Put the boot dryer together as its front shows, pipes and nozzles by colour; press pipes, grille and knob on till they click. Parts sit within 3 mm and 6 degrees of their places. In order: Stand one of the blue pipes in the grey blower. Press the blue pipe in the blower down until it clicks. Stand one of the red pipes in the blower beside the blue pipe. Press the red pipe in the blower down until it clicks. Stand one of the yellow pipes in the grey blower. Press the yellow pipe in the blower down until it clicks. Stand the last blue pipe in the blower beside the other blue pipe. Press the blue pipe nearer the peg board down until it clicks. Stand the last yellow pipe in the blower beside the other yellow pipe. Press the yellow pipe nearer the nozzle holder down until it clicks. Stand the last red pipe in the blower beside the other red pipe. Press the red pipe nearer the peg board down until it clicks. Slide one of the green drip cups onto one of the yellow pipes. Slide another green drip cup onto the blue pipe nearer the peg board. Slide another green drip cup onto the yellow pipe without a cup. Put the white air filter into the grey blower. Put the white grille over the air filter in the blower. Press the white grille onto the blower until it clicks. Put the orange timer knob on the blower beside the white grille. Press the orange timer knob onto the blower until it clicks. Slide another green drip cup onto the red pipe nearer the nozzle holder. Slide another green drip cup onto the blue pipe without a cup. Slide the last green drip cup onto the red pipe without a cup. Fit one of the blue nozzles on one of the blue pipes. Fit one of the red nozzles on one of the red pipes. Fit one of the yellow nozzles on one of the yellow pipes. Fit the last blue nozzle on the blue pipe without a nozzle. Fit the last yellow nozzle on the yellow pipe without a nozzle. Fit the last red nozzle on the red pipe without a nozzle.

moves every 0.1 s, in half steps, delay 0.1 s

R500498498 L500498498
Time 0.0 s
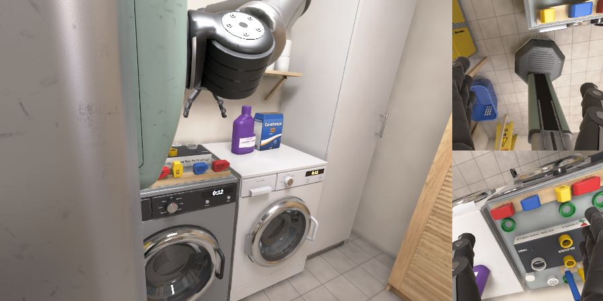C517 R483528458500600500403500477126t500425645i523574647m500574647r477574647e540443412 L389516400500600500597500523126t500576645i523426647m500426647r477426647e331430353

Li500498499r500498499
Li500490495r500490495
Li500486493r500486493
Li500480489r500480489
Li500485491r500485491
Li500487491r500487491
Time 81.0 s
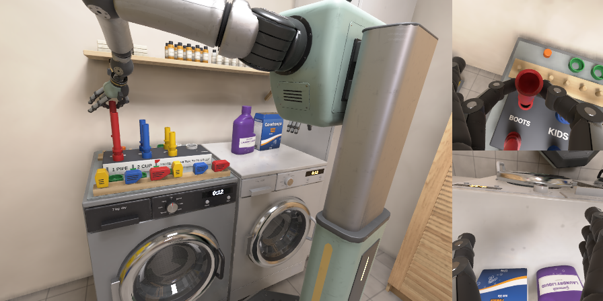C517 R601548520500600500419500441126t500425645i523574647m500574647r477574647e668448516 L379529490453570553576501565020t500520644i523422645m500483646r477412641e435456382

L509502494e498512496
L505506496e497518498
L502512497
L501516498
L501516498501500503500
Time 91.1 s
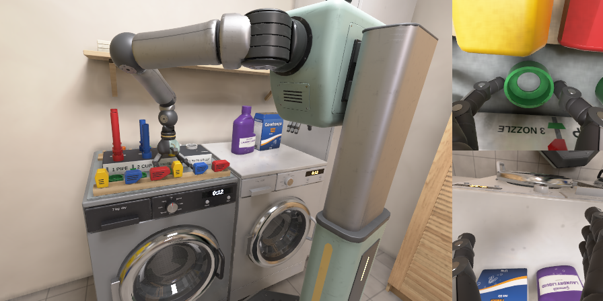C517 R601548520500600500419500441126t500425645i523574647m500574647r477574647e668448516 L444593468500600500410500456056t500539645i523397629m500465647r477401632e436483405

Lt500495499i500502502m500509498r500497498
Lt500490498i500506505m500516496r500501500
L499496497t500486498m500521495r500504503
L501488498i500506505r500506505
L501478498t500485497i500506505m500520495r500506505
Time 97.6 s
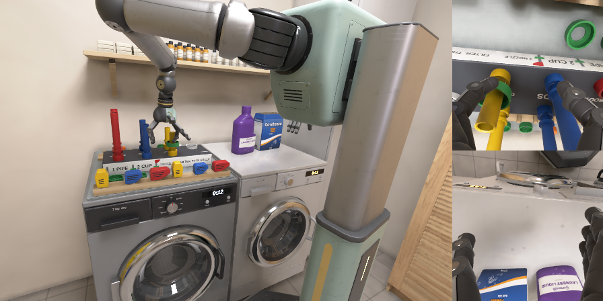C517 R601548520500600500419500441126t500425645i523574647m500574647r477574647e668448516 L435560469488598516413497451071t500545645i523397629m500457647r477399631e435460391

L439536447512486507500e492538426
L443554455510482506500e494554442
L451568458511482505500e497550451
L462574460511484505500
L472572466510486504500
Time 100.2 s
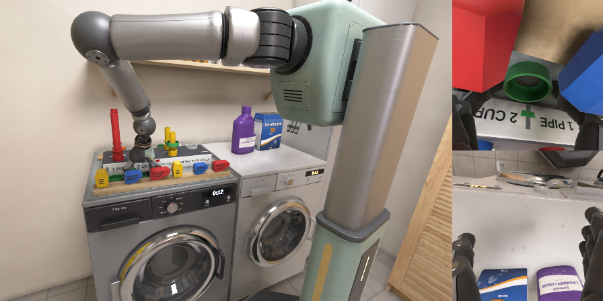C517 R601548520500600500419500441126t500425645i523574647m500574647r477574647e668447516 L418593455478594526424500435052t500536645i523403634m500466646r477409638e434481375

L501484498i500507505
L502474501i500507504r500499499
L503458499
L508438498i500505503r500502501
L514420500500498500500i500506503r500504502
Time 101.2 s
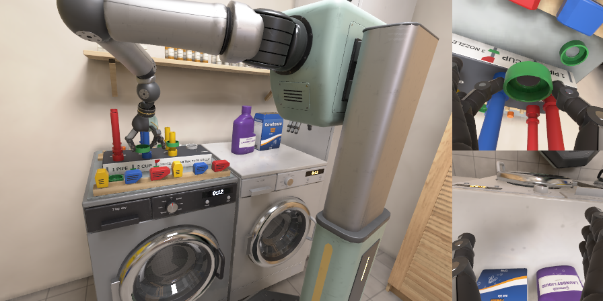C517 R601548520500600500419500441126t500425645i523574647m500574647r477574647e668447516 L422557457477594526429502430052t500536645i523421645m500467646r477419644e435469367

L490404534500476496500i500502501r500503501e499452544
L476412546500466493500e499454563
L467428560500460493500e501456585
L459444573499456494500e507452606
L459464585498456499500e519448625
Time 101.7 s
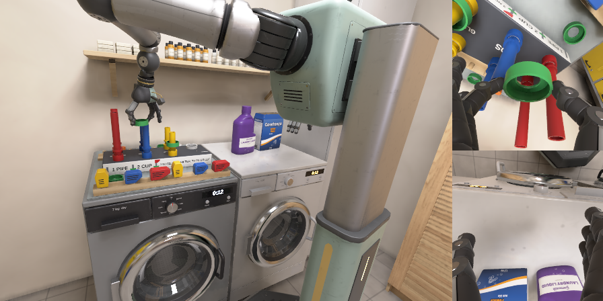C517 R601548520500600500419500441126t500425645i523574647m500574647r477574647e668447516 L416537468476595520451506413052t500536645i523422645m500467646r477422644e435459380

L462482592497458501500e529460638
L467494598495462504500e543472647
L475506597496466507500e552496651
L483512591496472510500e558516638
L491518575496480510500e556530615
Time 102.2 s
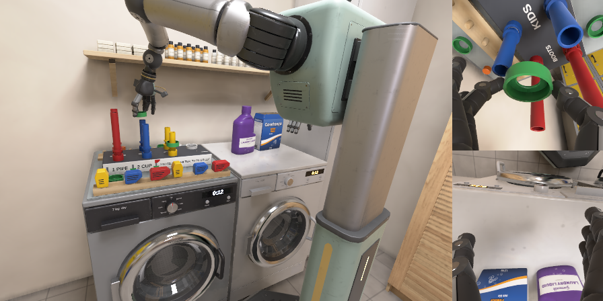C517 R601548520500600500419500441126t500425645i523574647m500574647r477574647e668447516 L407535494470595506486502401052t500536645i523422645m500467646r477422644e444450416

L495514549499488506500e543526579
L497508517
hold
hold
L500498496
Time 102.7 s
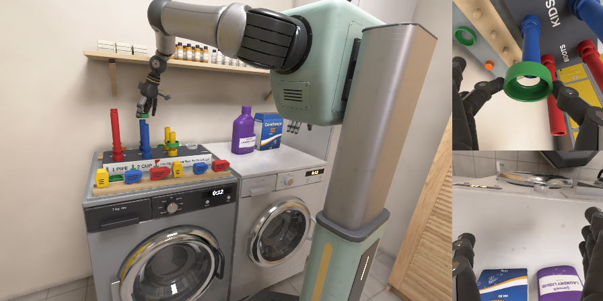C517 R601548520500600500419500441126t500425645i523574647m500574647r477574647e668447516 L406538503466594502493500400052t500536645i523422645m500467646r477422644e452454433

hold
hold
hold
L502500497
hold
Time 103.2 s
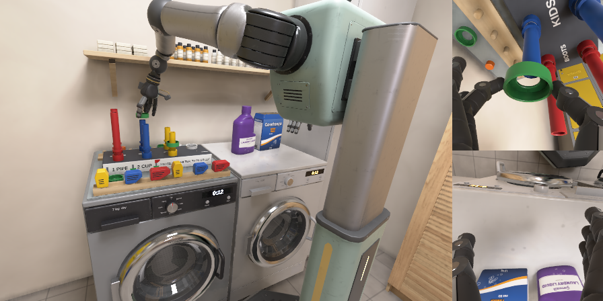C517 R601548520500600500419500441126t500425645i523574647m500574647r477574647e668447516 L407538504466594502493500400052t500536645i523422645m500467646r477422644e452454433

L500498496
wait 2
L501502494
L501506491
L501510491
L500512496
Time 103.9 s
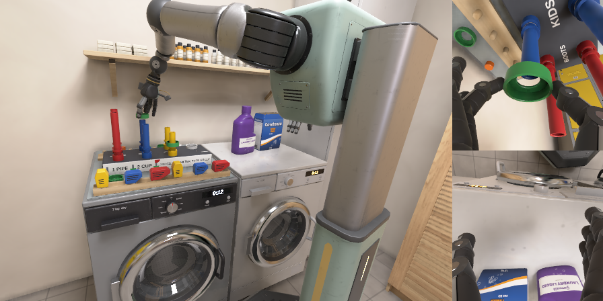C517 R601548520500600500419500441126t500425645i523574647m500574647r477574647e668447516 L407538503466594502493500400052t500536645i523422645m500467646r477422644e452454433

L502516497
L502518497
hold
L499502497
hold
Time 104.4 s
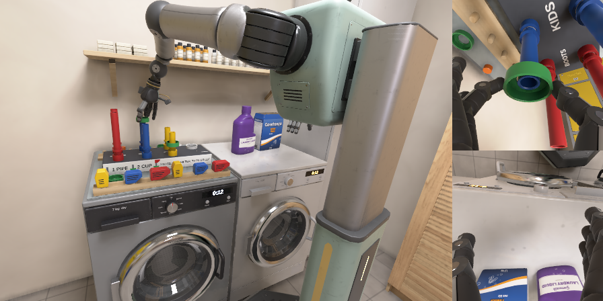C517 R601548520500600500419500441126t500425645i523574647m500574647r477574647e668447516 L407542503466594502493500400052t500536645i523422645m500467646r477422644e451456433

hold
hold
hold
L500498496
L500498493
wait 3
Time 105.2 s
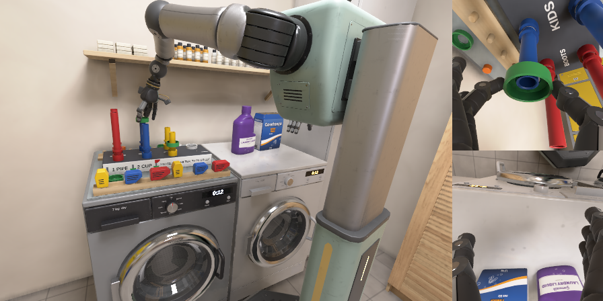C517 R601548520500600500419500441126t500425645i523574647m500574647r477574647e668447516 L406542502466594502493500400052t500536645i523422645m500467646r477422644e451456432

L502510497499500502500t500489498m500518496
L502522497t500490498m500515497
L502532497500500504500t500491499m500514498
L499536497500500507500t500492499m500512498
L502542497502500508500t500493499m500512498
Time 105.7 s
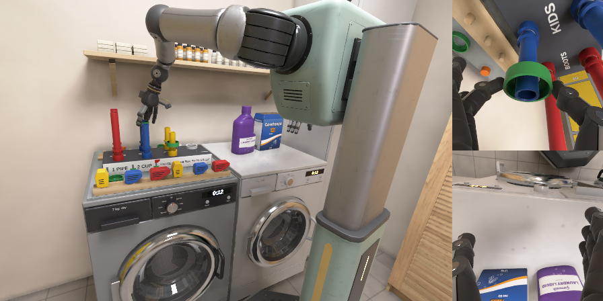C517 R601548520500600500419500441126t500425645i523574647m500574647r477574647e668447516 L407548502464593501493499400052t500536645i523422645m500466647r477422644e451459433

L502546497502500508500m500511498
L502552497501500510500t500494499
L502554497501500510500i500499499
L502542497502500508500m500510498r500499500
L502530497501500506500i500498499
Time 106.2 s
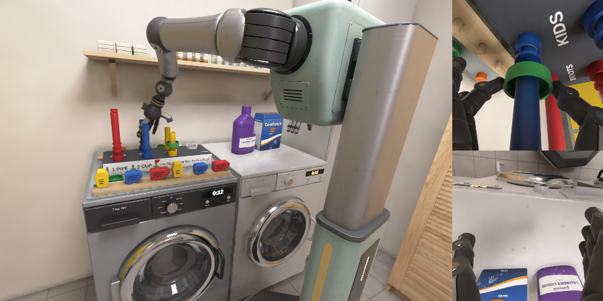C517 R601548520500600500419500441126t500425645i523574647m500574647r477574647e668447516 L407561502456590502494499400053t500536645i523422645m500466647r477422645e450466434

L500524496502502504500i500498499r500498499
L500520496501502503500i500498499e501522503
L500510496i500498499e503518507
Lr500499500e503512507
hold
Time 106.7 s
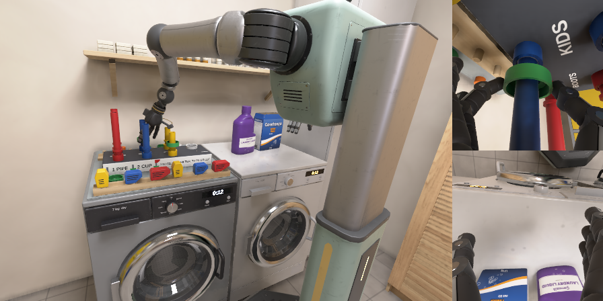C517 R601548520500600500419500441126t500425645i523574647m500574647r477574647e668448516 L407567502454589503493499400053t500536645i523420644m500466647r477420644e450471435

hold
L499500497502498501500t500496500m500507499
Lt500499500m500502500
Lt500501500m500499500
hold
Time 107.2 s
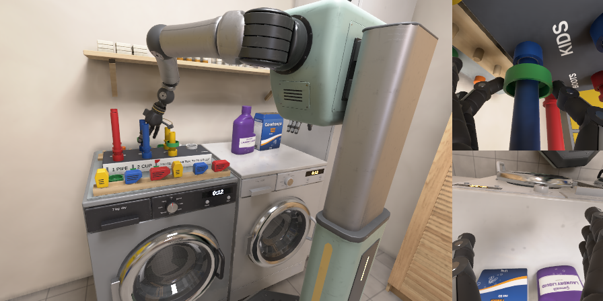C517 R601548520500600500419500441126t500425645i523574647m500574647r477574647e668447516 L407567502453588503494500400054t500537645i523419644m500465647r477419644e450471434

Lt500501500m500499500
Lt500501500m500499500
Lt500503500m500497500
Lt500507500i500493496m500494500r500493496
L502494497i500487492m500493500r500487492
L502488497i500484490r500487492
L499472497i500486491r500487491
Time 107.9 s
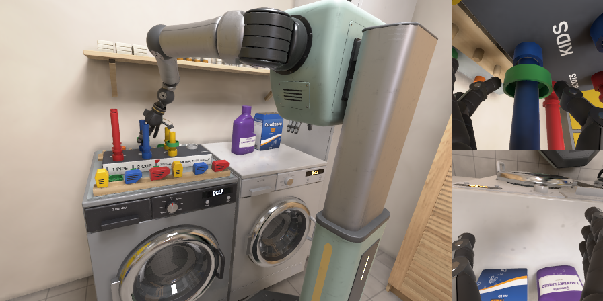C517 R601548520500600500419500441126t500425645i523574647m500574647r477574647e668447516 L407567502453588503494500400066t500543645i523413640m500459647r477413641e450471434

L499452497i500491493r500490492
L504426493502502501500i500495496r500493494
L506404490504502500500i500497497
L505398477504506498500r500498498e484438457
L503402464502514497500i500499499e479438442
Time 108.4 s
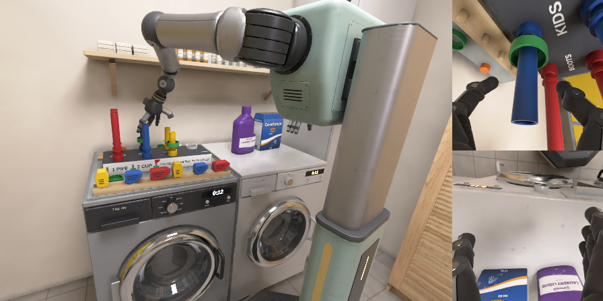C517 R601548520500600500419500441126t500425645i523574647m500574647r477574647e668447516 L407551502453588505492501400070t500545645i523398630m500457647r477399630e448462430

L497412444498524492500e473446422
L491424428495532490500
L486444413493542489500
L483464402492548486500
L480486396491552485500
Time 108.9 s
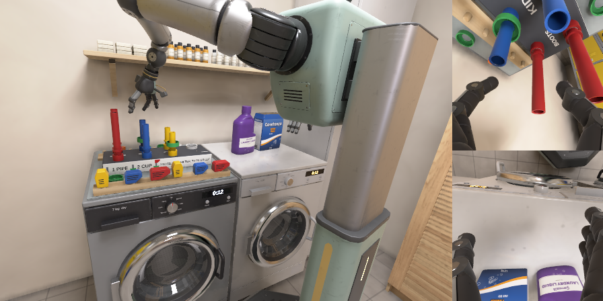C517 R601548520500600500419500441126t500425645i523574647m500574647r477574647e668448516 L406529487461591514467501406070t500545645i523397629m500457647r477398629e440449405

L479504397490552486500
L480526403491550487500
L481546410493548489500
L484564424494542491500e497534441
L488578436494534494500e498530461
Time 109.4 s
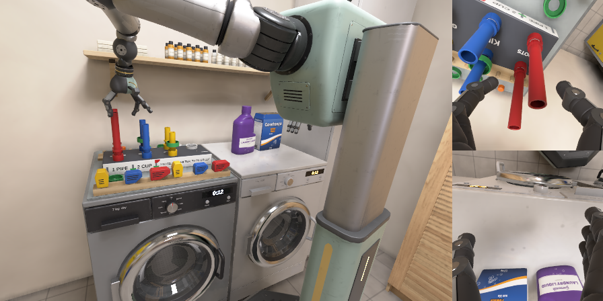C517 R601548520500600500419500441126t500425645i523574647m500574647r477574647e668447516 L401533460481596521427501431070t500545645i523397629m500457647r477398629e436454375

L491588450495528497500e496538481
L493592462495522497500e494546491
L495598471495516497500e493542507
L495600478495510497500e494532517
L496600483496508500500e493538522
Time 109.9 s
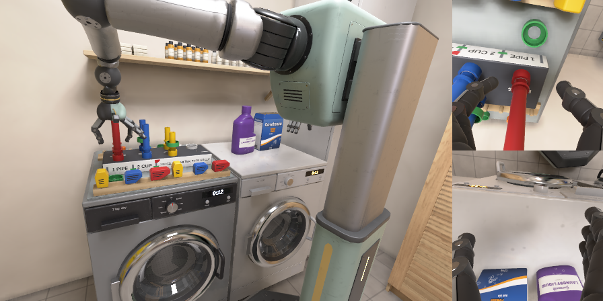C517 R601548520500600500419500441126t500425645i523574647m500574647r477574647e668447516 L398557448491598520413502451070t500545645i523397629m500457647r477398629e435465369

L499596487496506500500e492544524
L501590491496504500500
L501576494
L502544497499502502500
L501510498
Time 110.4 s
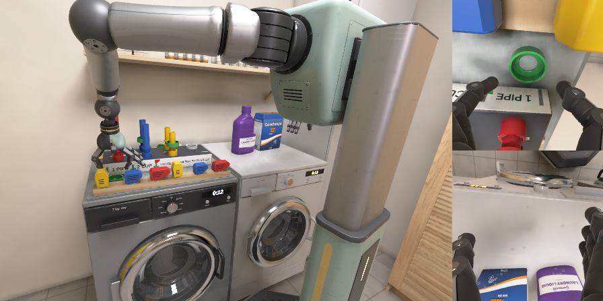C517 R601548520500600500419500441126t500425645i523574647m500574647r477574647e668447517 L397583445493599516410501456070t500545645i523397629m500457647r477398629e433475376

hold
hold
hold
hold
L502498501
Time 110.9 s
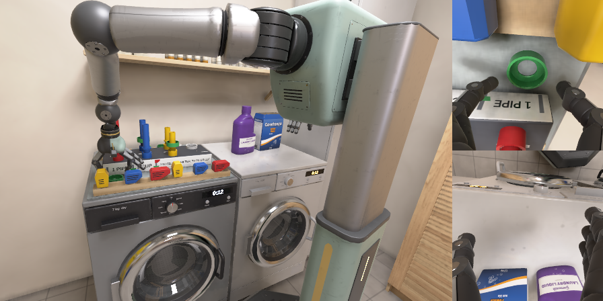C517 R601548520500600500419500441126t500425645i523574647m500574647r477574647e668447516 L397585445492598516410500456070t500545645i523397629m500457647r477398629e433476377

hold
hold
hold
L503514499t500497500m500503500
L502528501t500495500m500505500
L502532501
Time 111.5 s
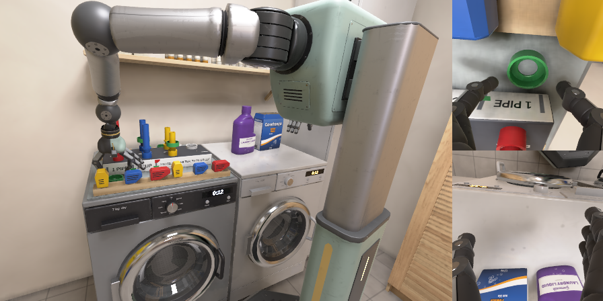C517 R601548520500600500419500441126t500425645i523574647m500574647r477574647e668447516 L397586445492598516410500456070t500544645i523397629m500457647r477398629e433476377

L502526501t500495500m500505500
L501520498t500495500m500505500
L501510498t500495500m500505500
L503504499t500495500m500505500
Lt500500499m500505500
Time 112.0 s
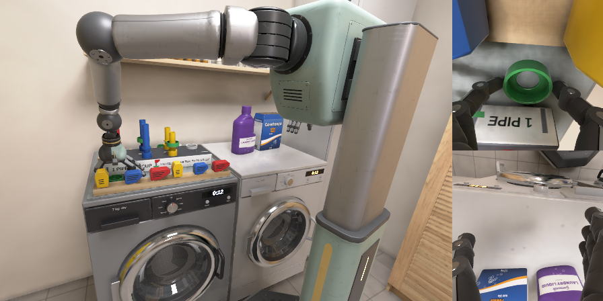C517 R601548520500600500419500441126t500425645i523574647m500574647r477574647e668447517 L397593446493598516410500456056t500538645i523397629m500464647r477398629e433479380

Lt500496499i500501501m500507499r500501501
Lt500491498i500506505m500514497r500503503
L501494498t500486498m500520495r500506505
L501488498i500506505r500506505
L501478498t500486498i500506505m500520496r500506505
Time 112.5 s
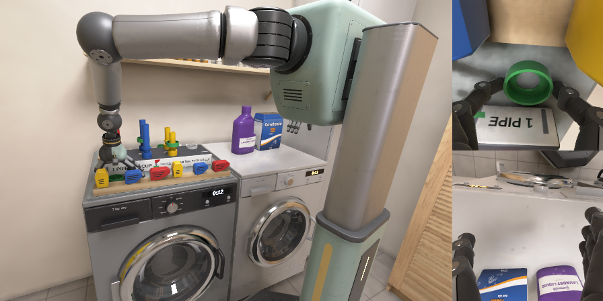C517 R601548520500600500419500441126t500425645i523574647m500574647r477574647e668447517 L397592446492598516410500456052t500536644i523402633m500466646r477402633e433479380

L503468499i500506505m500520495r500506505
L510446504496500500500i500507505r500507505
L519426512491500499500i500506504m500521495r500507504e498464511
L533414523489498498500i500503502r500507504e498456518
L546408529489496498500i500504502r500507504e501458522
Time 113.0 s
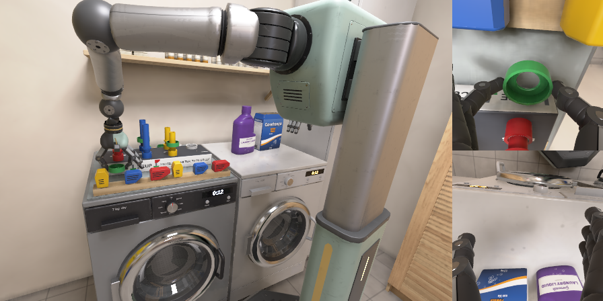C517 R601548520501600500419500441126t500425645i523574647m500574647r477574647e668447516 L400579447493599512410499456052t500536645i523411640m500466646r477412640e433474378

L557410533490496496500r500507504e502460527
L565414536493498496500
L568424538499498494500i500504502r500504502
L572430543503498495500i500505502r500503501
L575440547505498496500
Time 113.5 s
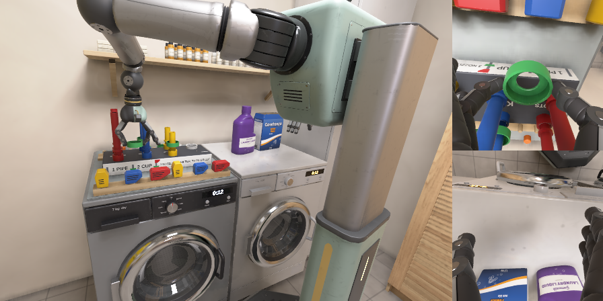C517 R601548520500600500419500441126t500425645i523574647m500574647r477574647e668447516 L416557457496600507411499454052t500536645i523416642m500466646r477419644e434464383

L577444555508498495500i500504502r500502501
L571454563509500496500e506478536
L565460574511500497500e508474547
L550472586510500499500e509486565
L532482596506502501500e513494581
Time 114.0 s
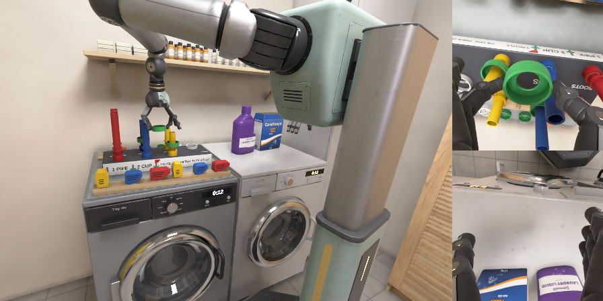C517 R601548520500600500419500441126t500425645i523574647m500574647r477574647e668448516 L435544475498599515412505453052t500536645i523421645m500466646r477422645e435458390

L514496603503502502500e521496598
L500504606502502504500e530498606
L485510604501504506500e538502606
L479514598500504507500
L477516582499502506500
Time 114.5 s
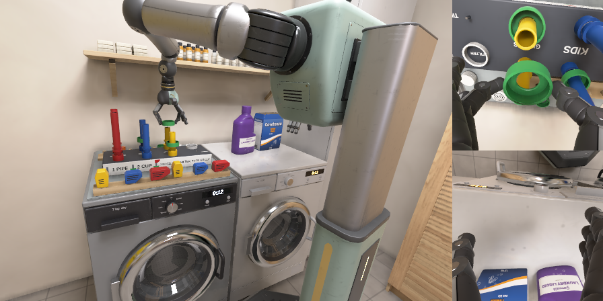C517 R601548520500600500419500441126t500425645i523574647m500574647r477574647e668447516 L436544503495598517411503455052t500536645i523421645m500466646r477422645e442457416

L479518564499502506500
L486510534
hold
hold
hold
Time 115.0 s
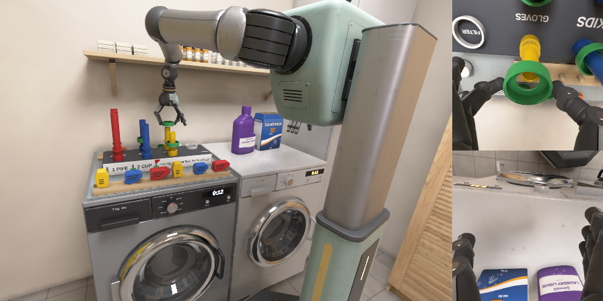C517 R601548520500600500419500441126t500425645i523574647m500574647r477574647e668448516 L433548515493599515410500456052t500536645i523421645m500466646r477422645e450460432

hold
hold
L498500499
hold
hold
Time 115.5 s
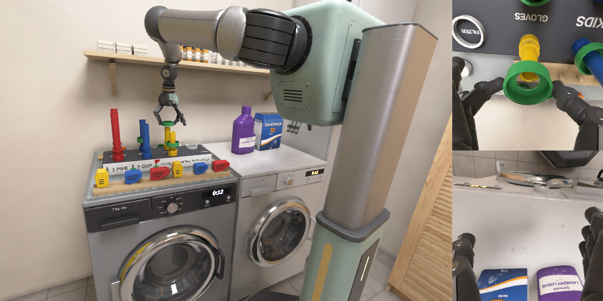C517 R601548520500600500419500441126t500425645i523574647m500574647r477574647e668447516 L432548515492598516410500456052t500536645i523421645m500466646r477422645e450460432

hold
L499502494499500502500
L498506496
L499510497
L500512496
L500514496
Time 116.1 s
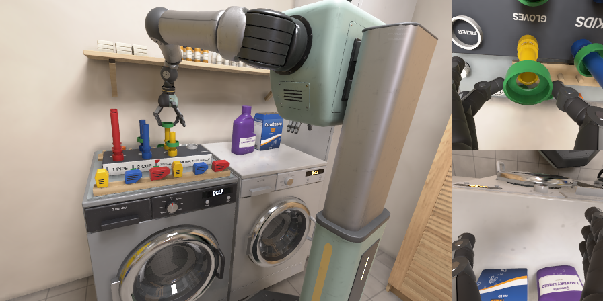C517 R601548520500600500419500441126t500425645i523574647m500574647r477574647e668448516 L432549515492598515410499456052t500536645i523421645m500466646r477422645e450460433

L500516496
L500512496
hold
hold
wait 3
L500496496
